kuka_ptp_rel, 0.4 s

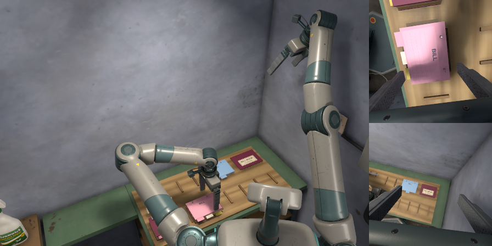R joints 146 -12 128 25 70 108 146, 670 -110 651, 39 34 -86, 59 -80 -4, 128. L joints 110 44 -107 131 -81 79 24, 455 189 80, 0 0 -100, 86 50 0, 119. Torso joints 630. Base. Camera -530 170 1289, 79 9 -61, 8 -100 -5

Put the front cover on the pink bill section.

R: PTP_REL {A1 0.31, A2 -0.51, A3 -0.06, A4 1.27, A5 -0.08, A6 -0.26, A7 -0.69}
L: PTP_REL {A1 -2.16, A2 -8.53, A3 1.56, A4 -14.52, A5 1.62, A6 1.07, A7 -5.83}
SET_torso({t1 1.3})
